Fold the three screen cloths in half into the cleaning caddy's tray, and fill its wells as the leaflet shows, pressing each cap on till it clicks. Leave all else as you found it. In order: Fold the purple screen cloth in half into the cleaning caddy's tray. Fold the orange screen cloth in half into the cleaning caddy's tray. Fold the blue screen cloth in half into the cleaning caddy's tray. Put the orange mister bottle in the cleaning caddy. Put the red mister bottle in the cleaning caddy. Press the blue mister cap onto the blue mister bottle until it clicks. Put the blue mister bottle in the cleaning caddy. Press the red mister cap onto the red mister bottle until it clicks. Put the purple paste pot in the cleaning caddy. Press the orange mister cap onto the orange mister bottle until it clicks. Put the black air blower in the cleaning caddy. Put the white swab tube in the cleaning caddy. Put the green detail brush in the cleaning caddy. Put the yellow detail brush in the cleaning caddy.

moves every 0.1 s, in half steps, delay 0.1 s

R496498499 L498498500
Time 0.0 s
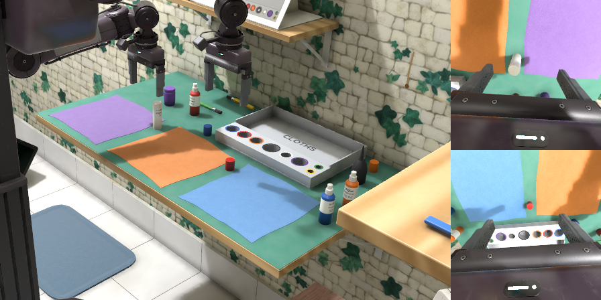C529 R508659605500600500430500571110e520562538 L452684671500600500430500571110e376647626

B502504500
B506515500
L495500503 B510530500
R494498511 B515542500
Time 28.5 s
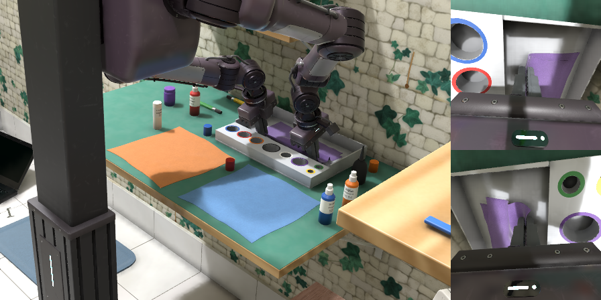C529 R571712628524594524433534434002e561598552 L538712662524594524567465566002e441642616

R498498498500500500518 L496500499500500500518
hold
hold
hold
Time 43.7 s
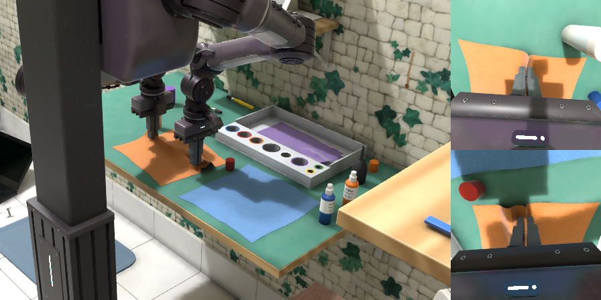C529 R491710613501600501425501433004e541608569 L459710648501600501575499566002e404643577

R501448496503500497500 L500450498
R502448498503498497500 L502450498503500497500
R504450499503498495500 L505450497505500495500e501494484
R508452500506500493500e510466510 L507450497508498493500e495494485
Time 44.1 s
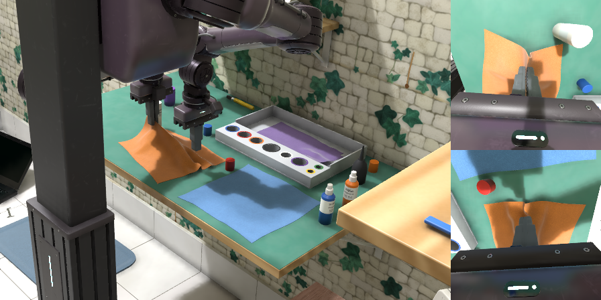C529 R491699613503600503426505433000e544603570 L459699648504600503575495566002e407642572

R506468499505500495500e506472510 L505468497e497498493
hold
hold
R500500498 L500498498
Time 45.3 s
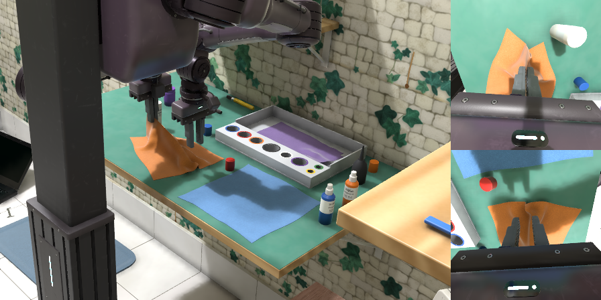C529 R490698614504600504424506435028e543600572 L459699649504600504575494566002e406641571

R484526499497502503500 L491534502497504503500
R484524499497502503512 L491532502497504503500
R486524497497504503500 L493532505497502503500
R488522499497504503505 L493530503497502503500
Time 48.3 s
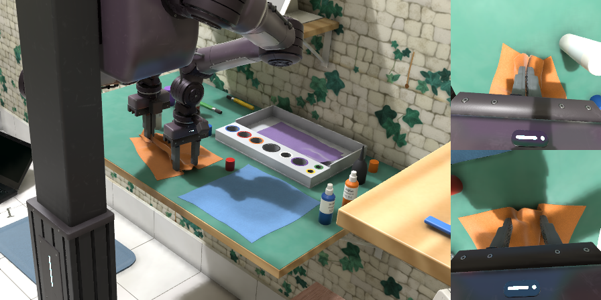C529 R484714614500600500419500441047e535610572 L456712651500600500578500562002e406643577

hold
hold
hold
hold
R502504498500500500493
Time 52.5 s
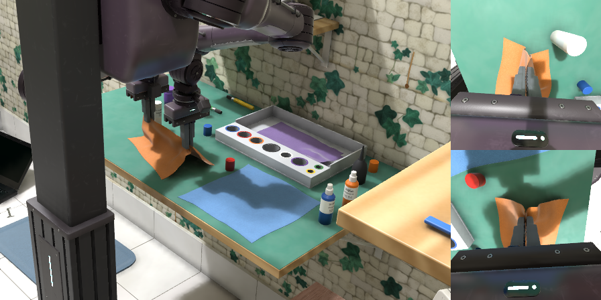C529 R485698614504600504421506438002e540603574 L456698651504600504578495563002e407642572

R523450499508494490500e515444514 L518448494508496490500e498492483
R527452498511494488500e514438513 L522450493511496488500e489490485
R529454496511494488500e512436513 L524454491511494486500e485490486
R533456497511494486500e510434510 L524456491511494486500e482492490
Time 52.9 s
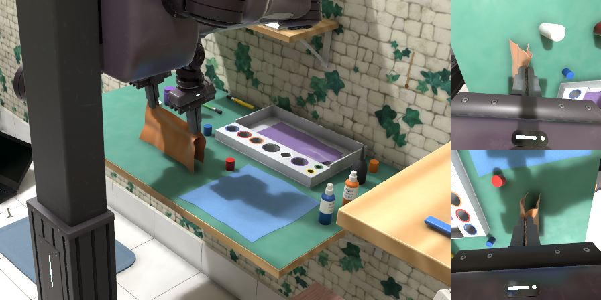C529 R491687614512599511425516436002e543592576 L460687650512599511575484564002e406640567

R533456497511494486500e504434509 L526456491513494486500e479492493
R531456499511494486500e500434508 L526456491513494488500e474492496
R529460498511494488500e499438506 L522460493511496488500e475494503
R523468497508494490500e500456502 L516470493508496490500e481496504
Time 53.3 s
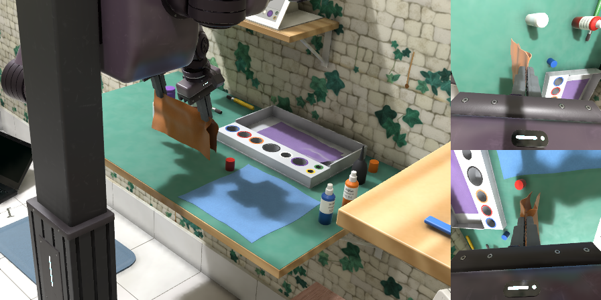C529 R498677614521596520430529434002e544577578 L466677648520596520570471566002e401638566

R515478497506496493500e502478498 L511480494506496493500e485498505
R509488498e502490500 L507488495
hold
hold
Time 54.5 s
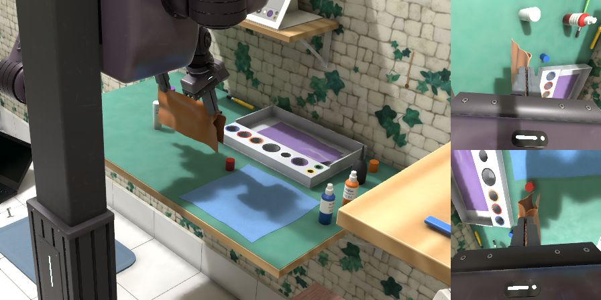C529 R501673614524594524433534434002e544570579 L468674648524594524567466566002e397637567

hold
hold
hold
hold
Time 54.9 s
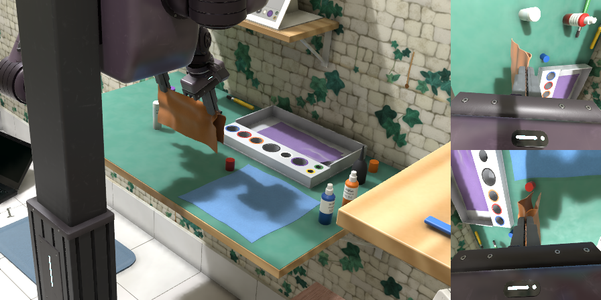C529 R501673614524594524433534434002e544570578 L468674648524594524567466566002e397637567

hold
hold
hold
R509498498502500498500 L507498497502500498500
R517498498503500497500 L517498498503500497500
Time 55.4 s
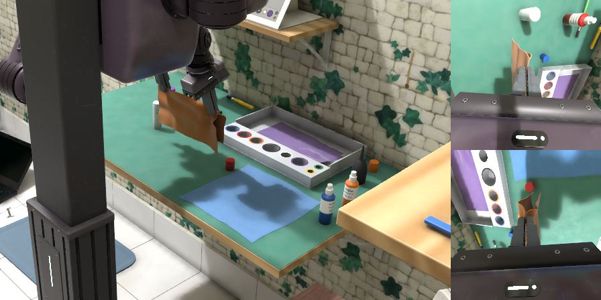C529 R501673614524594524433534434002e544570579 L468674648524594524567466566002e397637567

R529500498505500495500 L529498498505500495500
R539500498508500493500 L541498499508500493500
R552498497508500493500 L551498499508500493500
R560496497508500492500 L560498497508500492500
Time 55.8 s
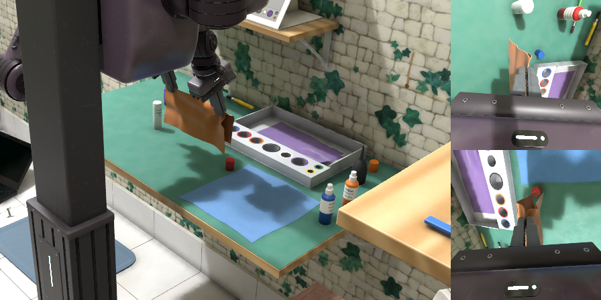C529 R507673614528592527434539435002e547570576 L474673648527592527566462565002e391638575

R566496498510500490500 L566496496510500490500
R568498498511500488500 L568496496511502488500
R568498496510500490500 L568496496511502488500
R568496496510500490500e527482469 L571496495511500488500
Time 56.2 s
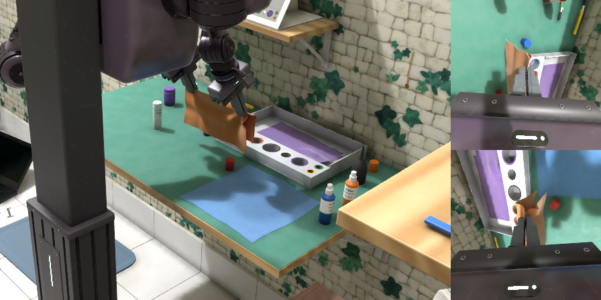C529 R521673614534588533437548438002e553567570 L488673648533588533563453562002e386639598

R570496497510500490500 L570496497510500490500
R568496496510500490500e536502459 L568496496508500490500
R568496496513500488500e545520444 L569496494508500490500
R568496496513500488500e545526434 L569496494511502488500e555496559
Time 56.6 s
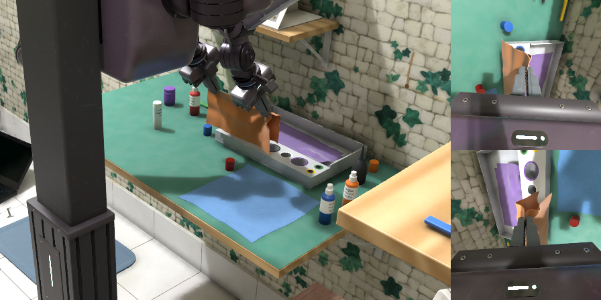C529 R536672614541582540441557442002e560565562 L504673648540582540559443558002e393638621

R567498500510500490500e542524431 L567496500513502488500e558498545
R566498508510500490500e535522434 L566498506511500488500e560500534
R563500520513500488500e526522446 L564498518511500488500e553502520
R559500529513500488500e519520461 L558502527511500488500
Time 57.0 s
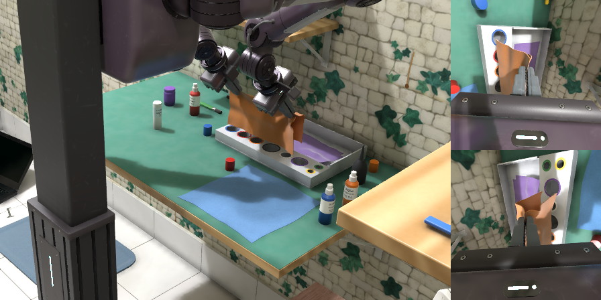C529 R550672614546576545446565446002e569570548 L517673648546576546554435553002e405637633

R554502536513500488500e507520475 L552504536511500488500
R548502543513500488500e499516494 L550504542511500488500
R548502545511498488500e502512502 L550502544511500488500
R547502547511498488500e499518504 L548502545512500490500
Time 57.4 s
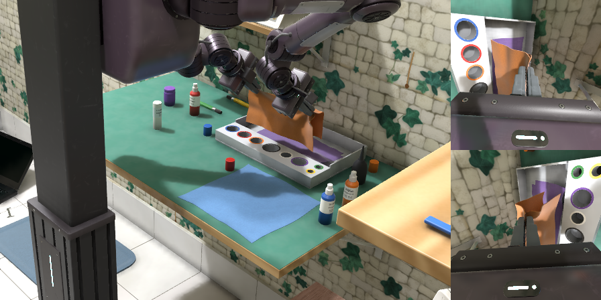C529 R565673622554567552452575454002e571575542 L532674656553567552547426547002e414638634

R546506545510500490500e497528503 L546506545510502490500
R546508545510500492500e495532505 L548508543508502490500
R544512544507498495500 L546512543506500493500
R542516544505498497500e490526516 L542516542
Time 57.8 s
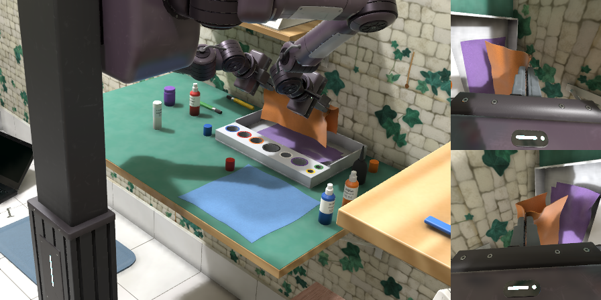C529 R576675632559558556458581459002e571580542 L543675666558559557542419541002e422638634

R538518543502500500500e488534516 L538520541
R534522540500500502500 L537522539500500502500
R529518535 L530518533
R523514525498500502500 L523514525498500502500
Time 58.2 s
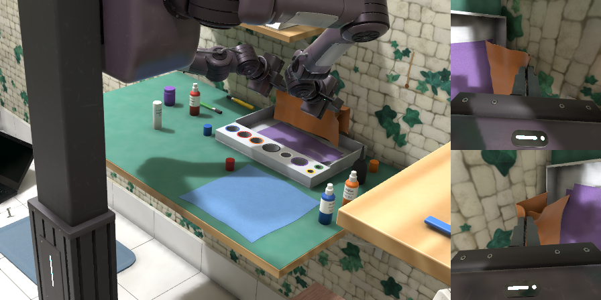C529 R586679642559557557459582460002e568586546 L553680676558558557541418540002e432637634

R515510518 L515510518
R508506510 L508504510
R498506500498500502500 L498506500498500502500
R488506489495500505500 L490506490495500505500
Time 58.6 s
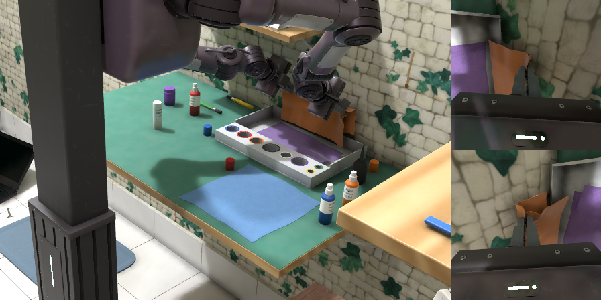C529 R591682646558559556458581459002e566589549 L558683680557559557542419541002e438636633

R480510479492500508500 L480512479492500508500
R475516474489500512500 L473518476489500512500
R473524474487500514500 L471524473487500514500
R471526473486500515500 L471526473485500513500
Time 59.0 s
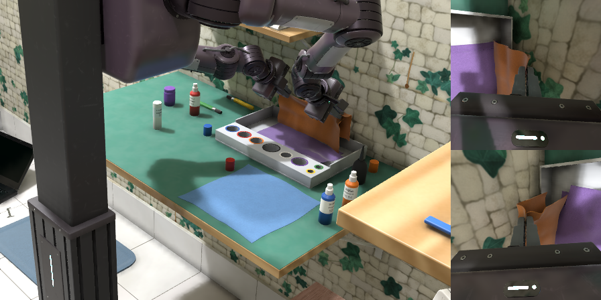C529 R587685643554565553453576454002e567589547 L554686677554566553547425546002e436637632

R473530472484500515500e498504502 L471528473484500515500
R475530474485500513500 L473528474486500515500
R475530476485500513500 L475530474487500514500
R475532474484500515500 L476532476485500513500
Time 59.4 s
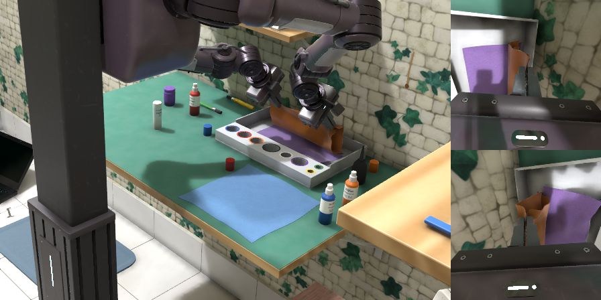C529 R581692637546576545446565447002e567591546 L548692671546577545555436554002e434639629

R476532476486500515500 L476534476484500515500
R476534478486500515500 L476536476486500515500
R478534481487500514500 L478534479486500515500
R480536481485500513500 L480534481485500513500
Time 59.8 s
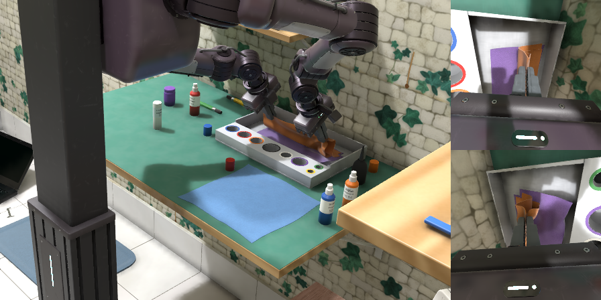C529 R576700632537586536439552440002e566594547 L543700666537586536561448560002e435640625

R483536482485500513500 L483536484485500513500
R485534486487500514500 L486536487487500514500
R488528489490500510500 L490526490492500510500
R493518492494500507500 L492518492494500507500
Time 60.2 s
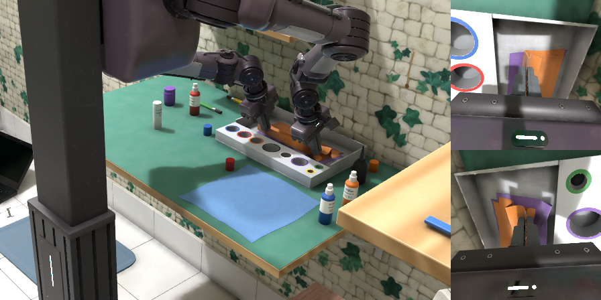C529 R573708629528592527434539435002e563598550 L540709663527592527566462565002e439641622

R495508495497500503500
hold
hold
L498498500
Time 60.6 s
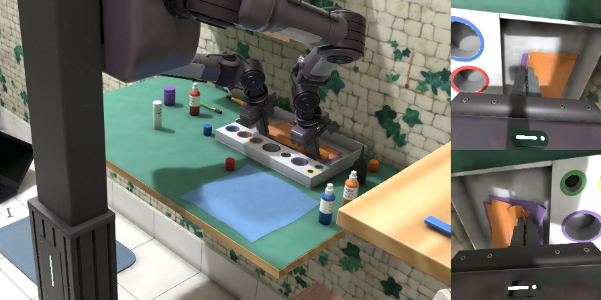C529 R572710628525594524433535434002e562599551 L539711662524594524567466566002e441640622

hold
R498500498500500500522 L498498500500500500522
hold
hold
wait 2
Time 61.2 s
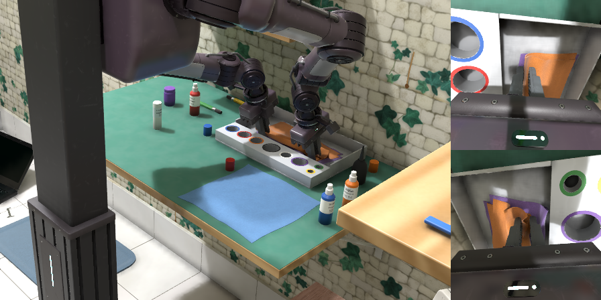C529 R572710628525594525433535435020e562599551 L539711662525594524567465566015e441640622

hold
hold
hold
R497494497e498494508 L495496497
R495484495 L493486496500500500500
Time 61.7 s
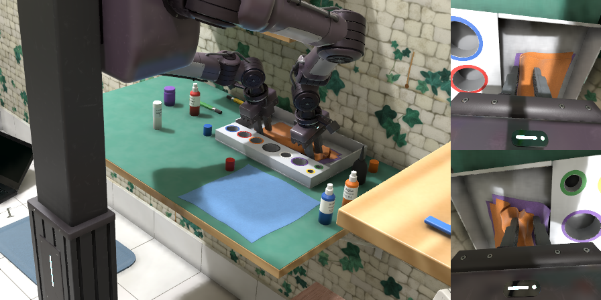C529 R572710628525594524433535434024e562599551 L539710662525594524567466566024e441640622

R493470494502500498500 L493470494502500498500
R492460490503500497500 L490460490503500497500
R485456484 L483460482
R481460475500500498504 L480462477500500498504
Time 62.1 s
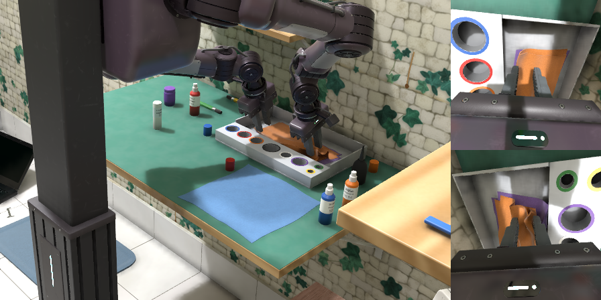C529 R570704627526593525434536435024e564595549 L537704660526593525567464565024e437641621

R477466473500500500500 L477466473500500500500
R476472470500500502507 L476472468500500502507
R476474470498500502500 L476476468499500504500
R476476470498500502500e509484488 L476476470497500503500
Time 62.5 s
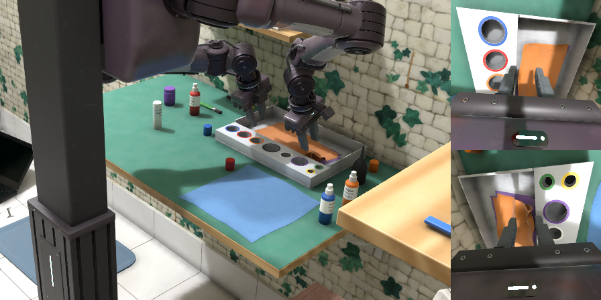C529 R566696621526593525433536435031e568591543 L533697654526593525567464565031e431643619

R481482475498500502500 L480480477
R487488483 L487488485
R493494492 L493494492
L497498497
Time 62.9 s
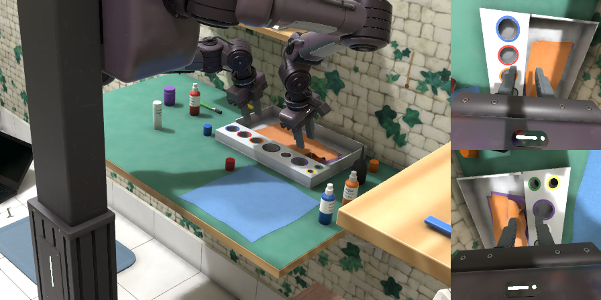C529 R562693616525594524433535434031e570589540 L529694650524594524567466566031e428644616

hold
hold
hold
hold
R497498497
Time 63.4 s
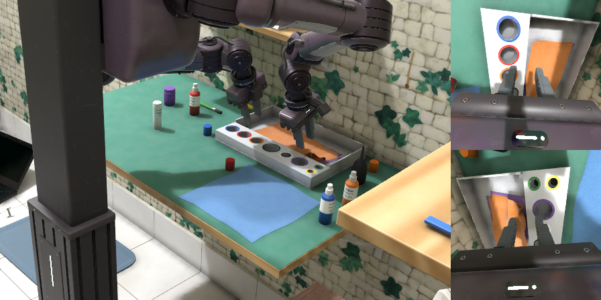C529 R562693616525594524433535434031e570589540 L529694650524594524567466566031e427645616

R496498499
hold
hold
hold
R493500486500500502503 L492500488498500502503
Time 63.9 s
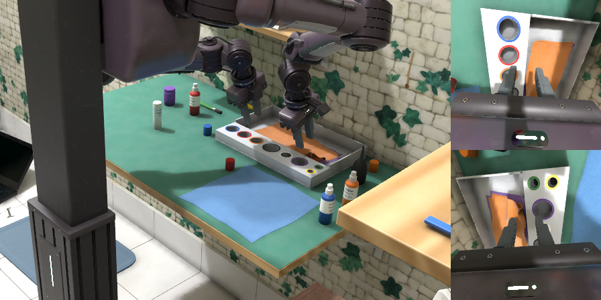C529 R562693616525594524433535434031e570589540 L529694650524594524567466566031e427645616

R486500472497500503506 L485500474497500503506
R477502456495500505500 L477502456497500503500
R472504443495500505509 L472504443495500505510
R472504432492500507500 L469504436492500507500
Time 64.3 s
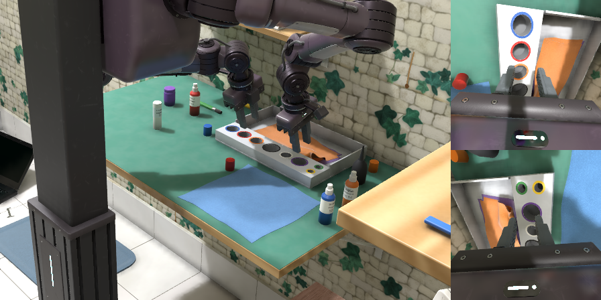C529 R558694609522595522432531433034e571589536 L526694643522595522568469566041e425645614

R475504427492500508503e508496465 L470504430492500508500
R475504427490500510500e510490465 L475506427490500510500
R479504426490500510500 L479504426490500510504
R479504426490500510500 L479504426489500512500
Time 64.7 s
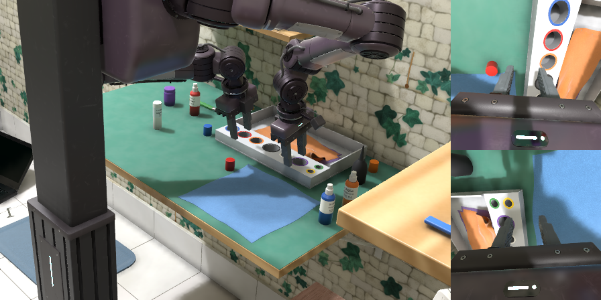C529 R553695593516598516430522432043e573588528 L520695627516598515570478568045e421647609

R480506424490500510504 L479504426489500512500
R480504424487500512500 L480504424489500512500
R479504426487500512500 L479504426490500510504
R479508428490500510500e500494463 L479508426488500510500
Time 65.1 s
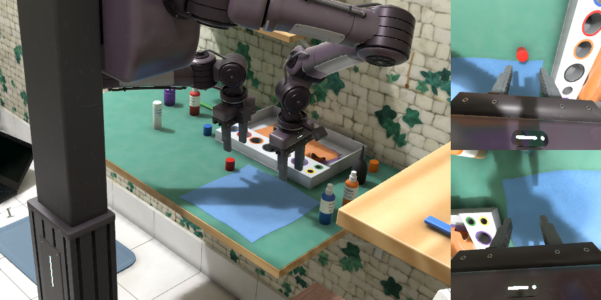C529 R549696577507599507429510430047e574587517 L516696611507599507571490570049e421647603

R478514430490500510503 L478514430490500510500
R482530443492500507500 L482530443492500508500
R485546456495500505500 L485546458495500505500
R490552471 L489552473
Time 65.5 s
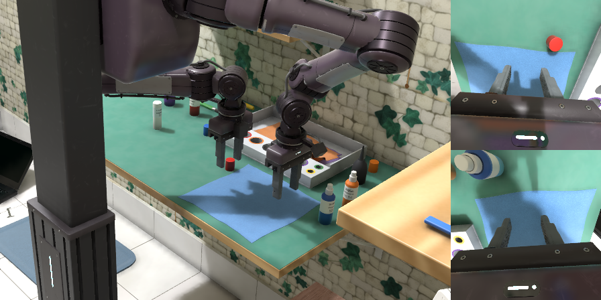C529 R545701563501600501429501430050e573587509 L512702597500600501571499570049e421647597

R493548486 L493550486
R495540495 L495542495
R497532497 L495532497
R496524499 L497522497
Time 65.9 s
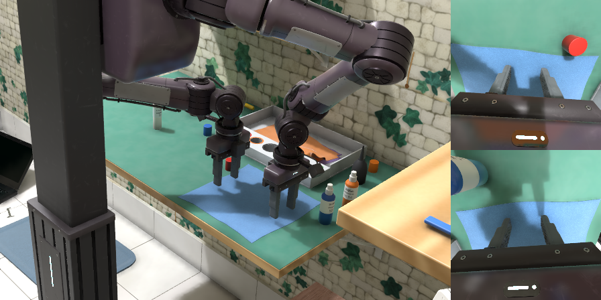C529 R544712560500600500429500430050e572592510 L511712594500600500571500570049e421647598

R498516498 L498516500
R498506500
hold
hold
